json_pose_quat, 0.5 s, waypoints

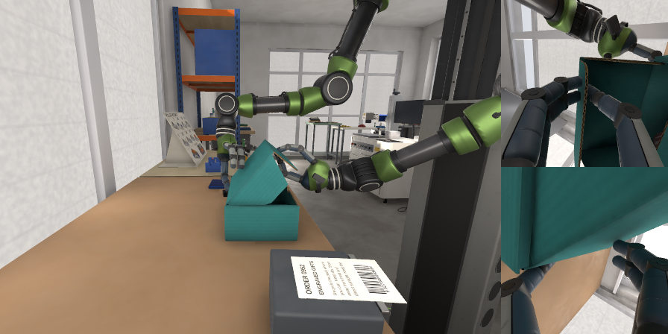R 556 -221 101, 12 82 -56, -10 57 81, 77, tips 0 -48 146, 12 46 147, -12 46 147. L 430 -182 159, 73 -47 50, 47 -18 -86, 0, tips 0 5 144, 12 -10 144, -12 -10 146. Base. Camera 769 383 271, -39 -89 -22, -92 40 1
{"right": {"position": [0.556, -0.221, 0.101], "rotation": [0.077, -0.014, 0.884, 0.461], "gripper": 0.077, "thumb": [0.000, -0.048, 0.146], "index": [0.012, 0.046, 0.147], "middle": [-0.012, 0.046, 0.147]}, "left": {"position": [0.430, -0.182, 0.159], "rotation": [0.452, -0.217, 0.452, -0.738], "gripper": 0.000, "thumb": [0.000, 0.005, 0.144], "index": [0.012, -0.010, 0.144], "middle": [-0.012, -0.010, 0.146]}, "base": [0.000, 0.000, 0.000]}

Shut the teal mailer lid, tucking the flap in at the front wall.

{"right": {"position": [0.555, -0.221, 0.100], "rotation": [0.075, -0.003, 0.883, 0.463], "gripper": 0.075, "thumb": [0.000, -0.046, 0.146]}, "left": {"position": [0.433, -0.180, 0.150], "rotation": [0.412, -0.256, 0.516, -0.706], "gripper": 0.003, "thumb": [0.000, 0.008, 0.144], "index": [0.012, -0.013, 0.145], "middle": [-0.012, -0.013, 0.146]}}
